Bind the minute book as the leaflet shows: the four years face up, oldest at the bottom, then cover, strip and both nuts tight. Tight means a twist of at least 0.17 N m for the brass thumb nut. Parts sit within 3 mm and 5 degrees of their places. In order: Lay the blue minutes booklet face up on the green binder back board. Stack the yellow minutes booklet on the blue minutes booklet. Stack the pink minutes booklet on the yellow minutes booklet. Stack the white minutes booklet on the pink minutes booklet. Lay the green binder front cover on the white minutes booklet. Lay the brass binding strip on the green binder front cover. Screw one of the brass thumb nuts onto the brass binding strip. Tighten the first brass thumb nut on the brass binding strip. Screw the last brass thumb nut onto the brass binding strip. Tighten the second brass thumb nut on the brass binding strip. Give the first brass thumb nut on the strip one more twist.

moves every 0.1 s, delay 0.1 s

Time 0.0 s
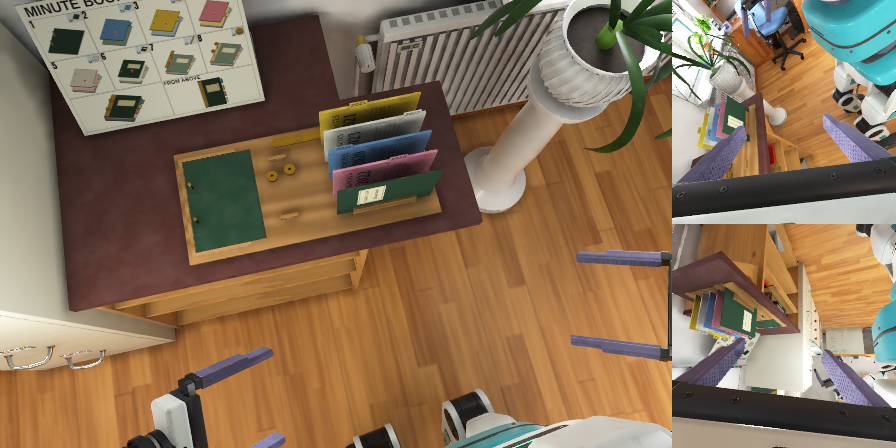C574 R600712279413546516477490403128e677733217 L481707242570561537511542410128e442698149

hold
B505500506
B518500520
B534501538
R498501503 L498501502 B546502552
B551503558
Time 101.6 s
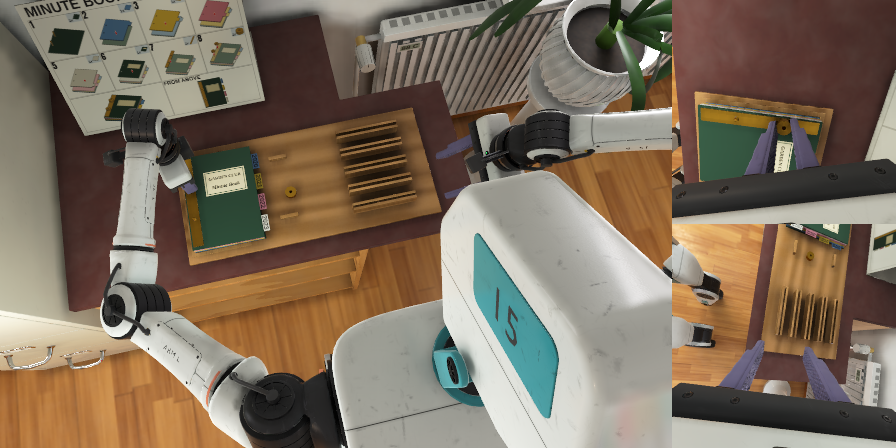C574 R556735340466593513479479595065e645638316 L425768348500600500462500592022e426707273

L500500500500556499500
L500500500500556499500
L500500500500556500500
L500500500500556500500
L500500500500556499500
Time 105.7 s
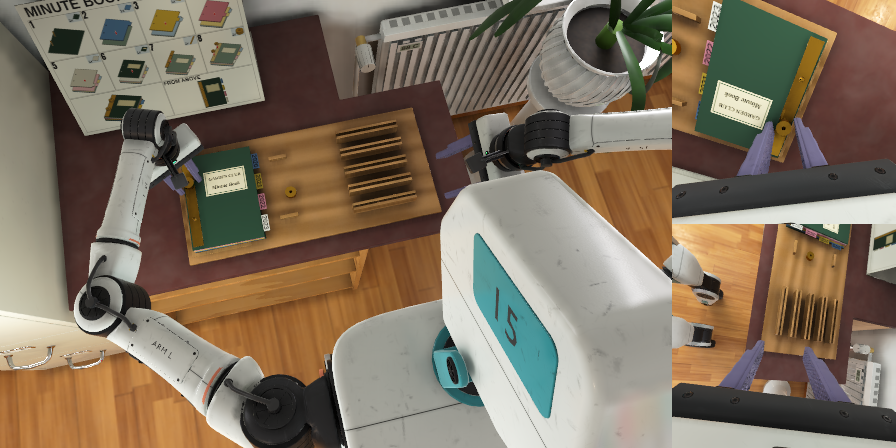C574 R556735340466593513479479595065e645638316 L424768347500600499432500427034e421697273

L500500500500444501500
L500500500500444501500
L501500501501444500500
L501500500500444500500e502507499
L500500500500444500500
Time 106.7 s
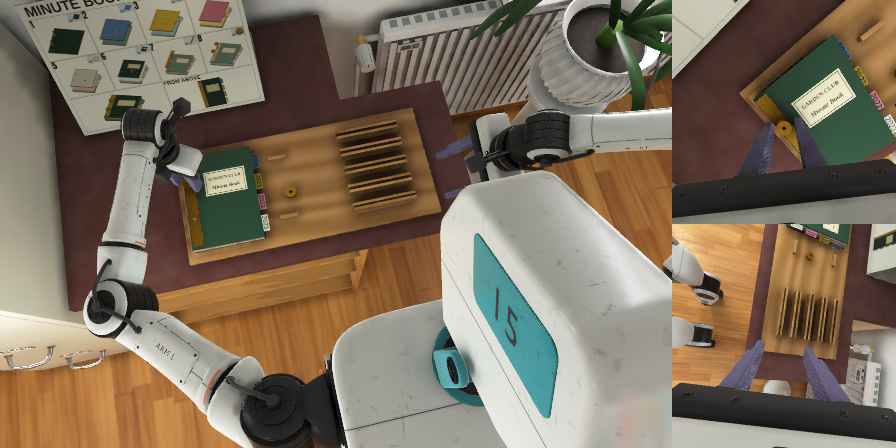C574 R556735340466593513479479595065e645638316 L425768348500600500598500480034e423701273

L500501500500444501500
L501500500500444500500
L500500500500444500500
L500500500500444501500
L500500500500444501500
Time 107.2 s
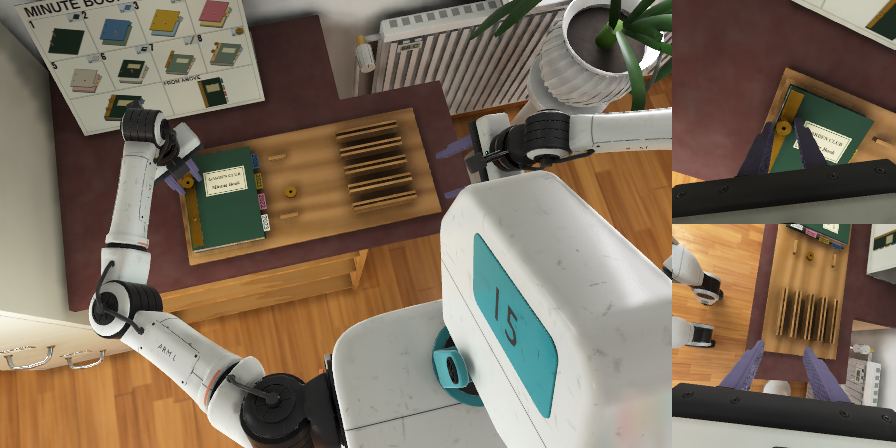C574 R556735340466593513479479595065e645638316 L425768348500600500566500575034e424704273

L500500500500444501500
L500500500500444500500
L500500500500444500500e504508499
L500500500500444501500
L500500500500444501500
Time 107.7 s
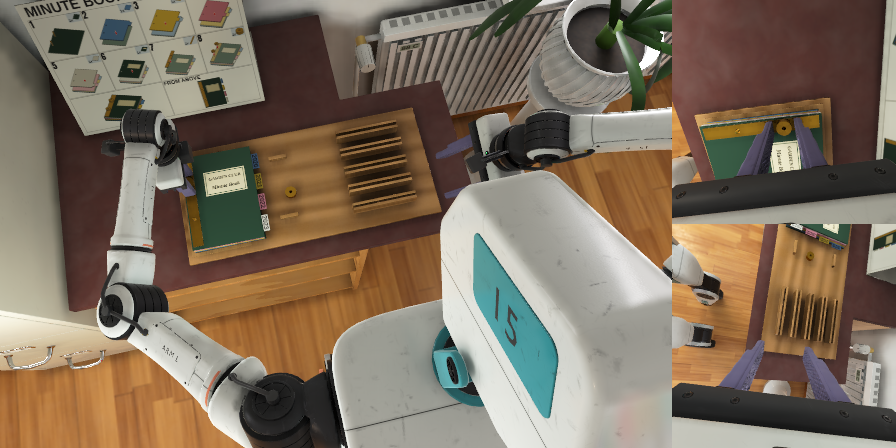C574 R556735340466593513479479595065e645638316 L425768348500600500467500594034e425707273

L500500500500447500466
L500500500500467500500
hold
L500500500500499500500
L500500500500500500500
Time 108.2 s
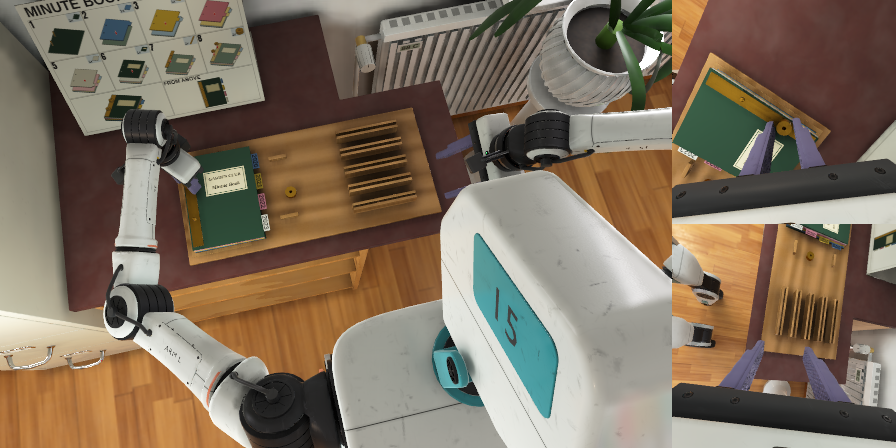C574 R556735340466593513479479595065e645638316 L424768348500600500419500558023e426709273

hold
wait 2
L500500500500525500500
L500500500500549499500
L500500500500558499500
L500500500500559500500
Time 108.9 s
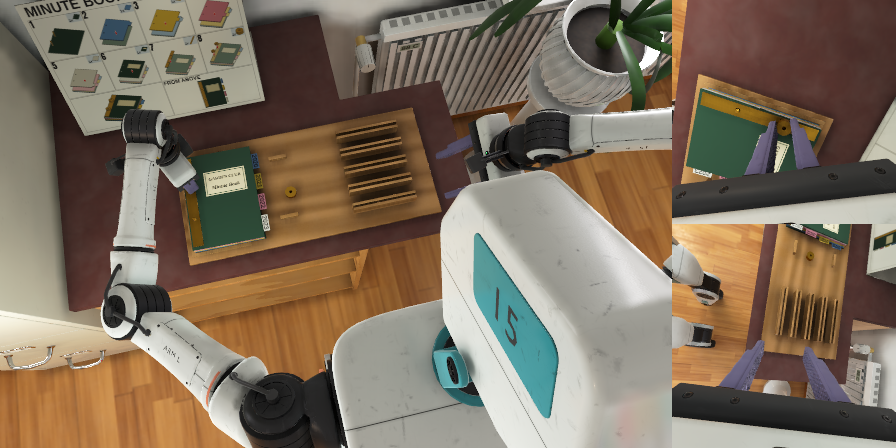C574 R556735340466593513479479595065e645638316 L424768348500600500444500583022e426708273

L500500500500559500500
L500500500500559499500
L500500500500559499500
L500500500500559500500
L500500500500559500500
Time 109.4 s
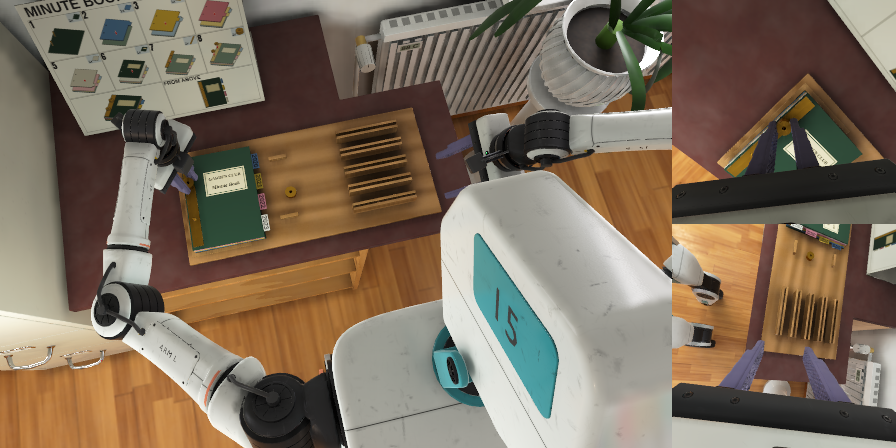C574 R556735340466593513479479595065e645638316 L425768348500600500550500587022e424704272

L500500500500559500500
L500500500500559500500
L500500500500559500500
L500500500499559500500
L500500500499559499500
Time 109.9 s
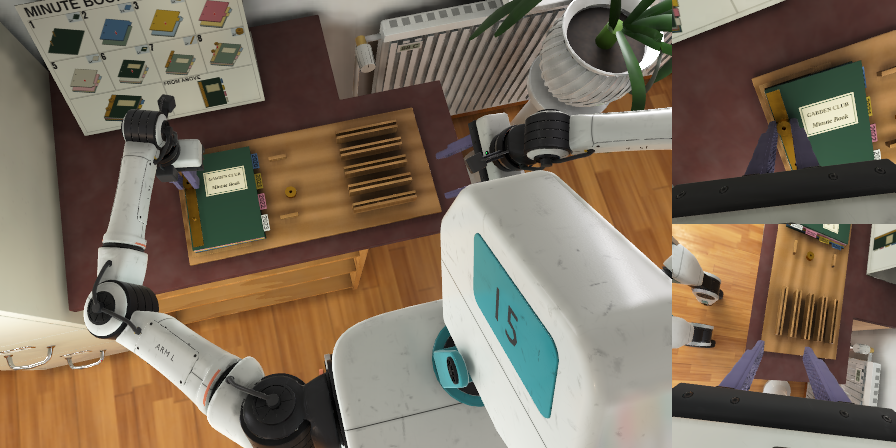C574 R556735340466593513479479595065e645638316 L425768348500600500600500495022e423701272

L500500500500559499500
L500500500500560499500
L500500500500560500500
L500500500500560500500
L500500500500560500500
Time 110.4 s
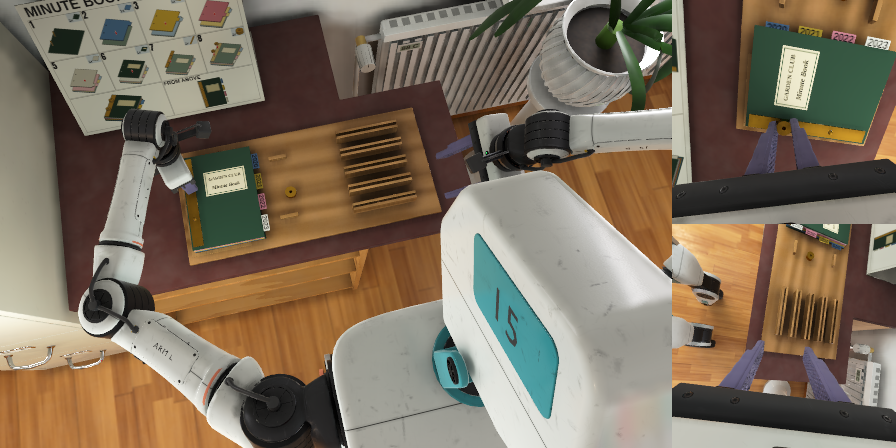C574 R556735340466593513479479595065e645638316 L425768348500600500540500408022e422699272

L500500500499556500500
L500500500499535500500
L500500500500513500500
hold
hold
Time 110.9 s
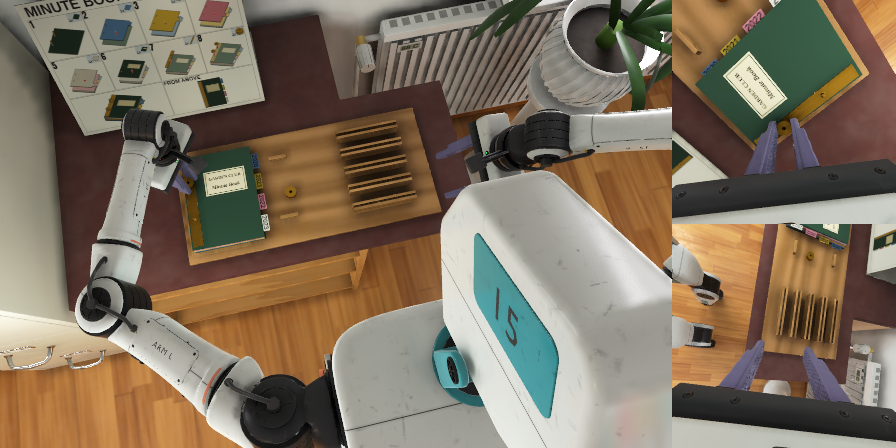C574 R556735340466593513479479595065e645638316 L425768348500600500467500406022e421698273

L500500500500501500512
hold
hold
hold
hold
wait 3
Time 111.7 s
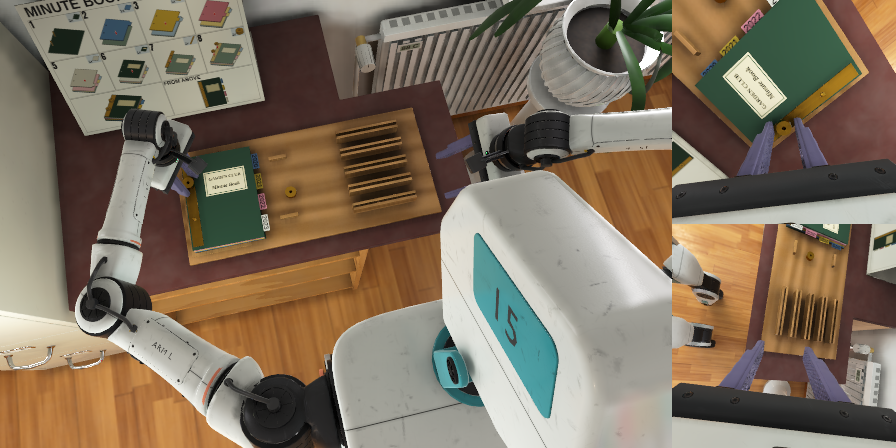C574 R556735340466593513479479595065e645638316 L425768348500600500466500406034e421698273

L500496500500497500500
L500493500500493500500
L503489500500484500500
L507489501500474500500
L512492502500463500500
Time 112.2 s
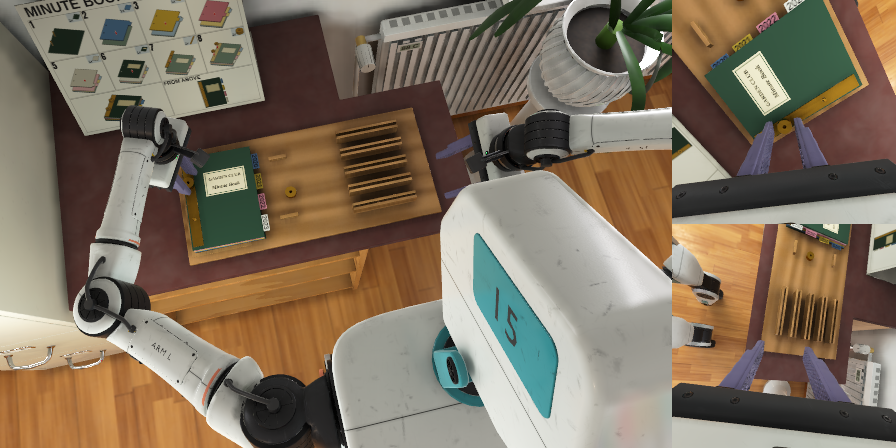C574 R556735340466593513479479595065e645638316 L426764348500600500483500401034e421697273

L517496502500454500500
L520498502500449500500e506510505
L521499503500448500503e507510506
L521500503500447500500
L521499504500447500500
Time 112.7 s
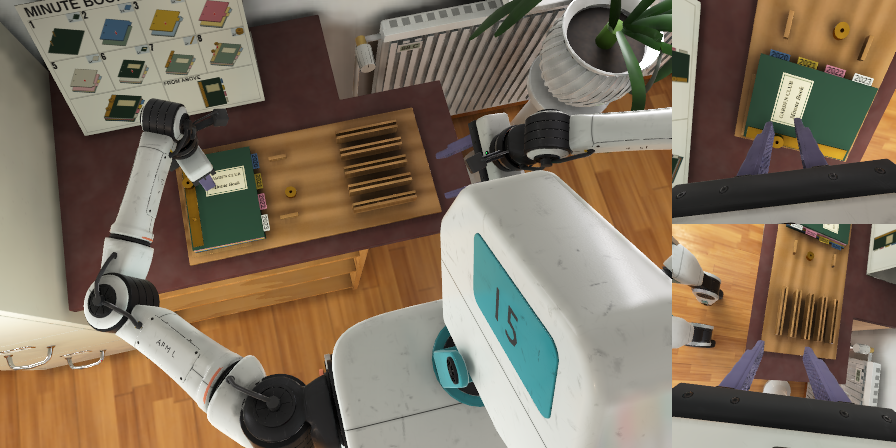C574 R556735340466593513479479595065e645638316 L436763349500600500573500432034e424700275

L521500503500447500500
L521500503500447500500
L521500503500447500500
L521499503500447500500
L521499503500447500500
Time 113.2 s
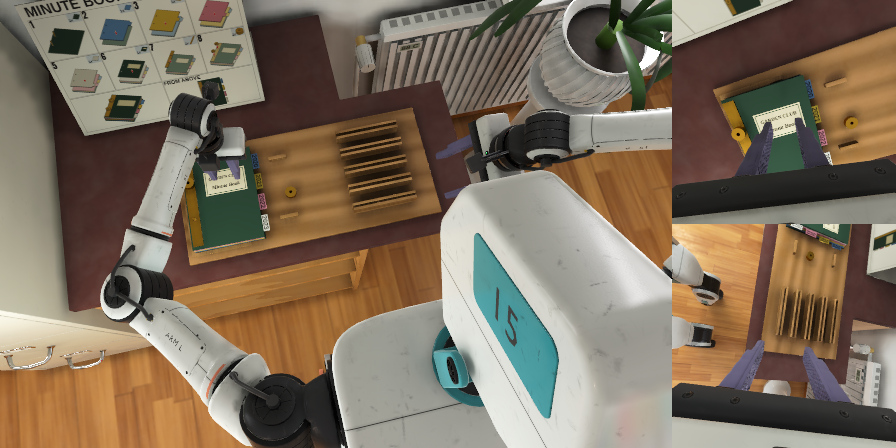C574 R556735340466593513479479595065e645638316 L447762351500600500599500515037e427703278

L522500503500447500500
L523501503500447500500
L525503504500447500500
L527506504500449500500
L529508504500453500500
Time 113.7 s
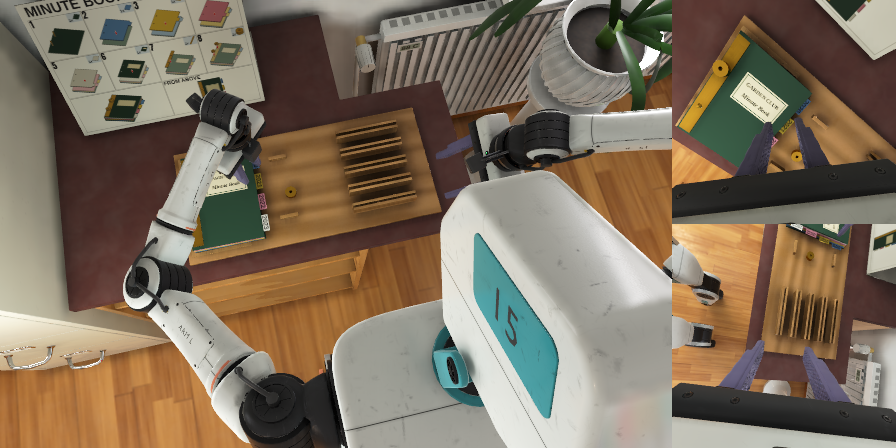C574 R556735340466593513479479595065e645638316 L460763353500600500541500591037e433708283

L523507503500464500500
L516505502500477500500e513510506
L508503501500488500500
hold
hold
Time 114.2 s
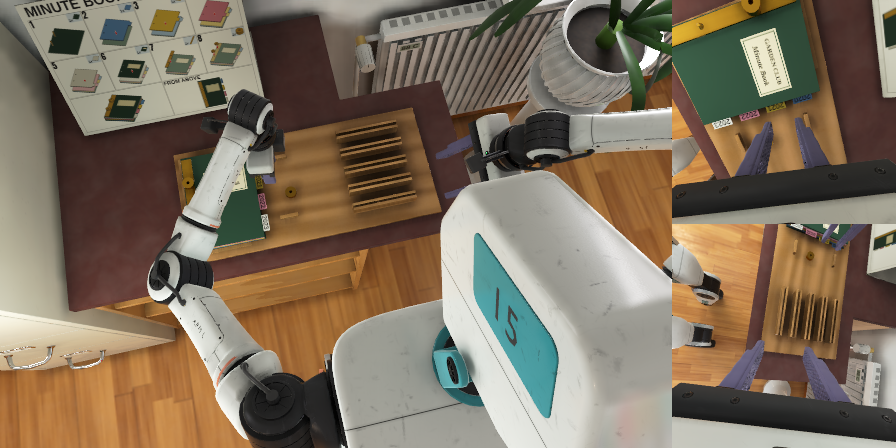C574 R556735340466593513479479595065e645638316 L469766354500600500493500600037e440714286

hold
L508500493e497498499
L517502485e494498496
L522503480500501500500e495500495
L523505479499501500500e495499496
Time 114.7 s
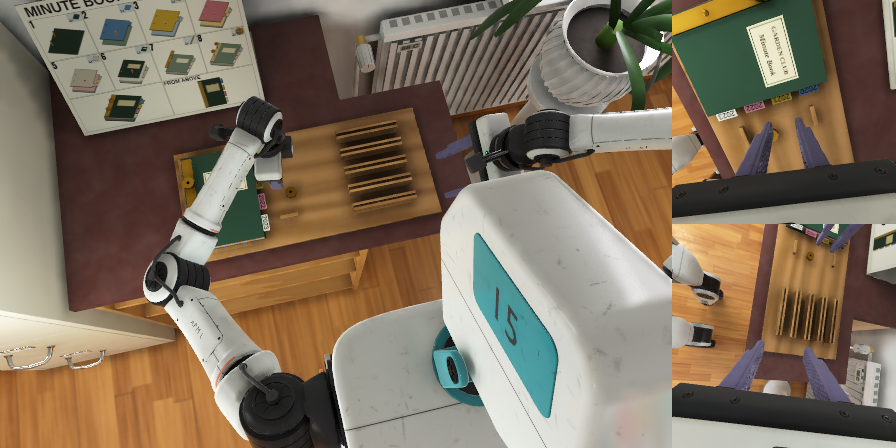C574 R556735340466593513479479595065e645638316 L473767350500600501494499600037e439714285

L516509485e497499498
L507512494
L502514498
L500513499
L500511500
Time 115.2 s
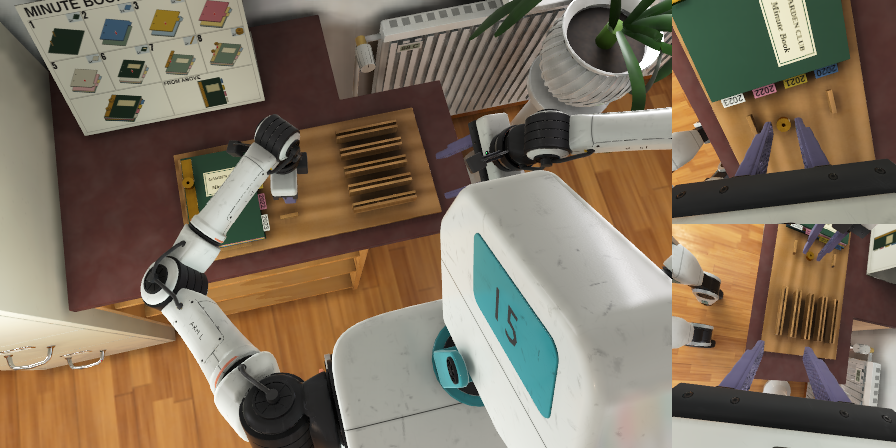C574 R556735340466593513479479595065e645638316 L479773345500600500495500600037e438715283

L500509500
L500505500
hold
hold
L500500500500500500463
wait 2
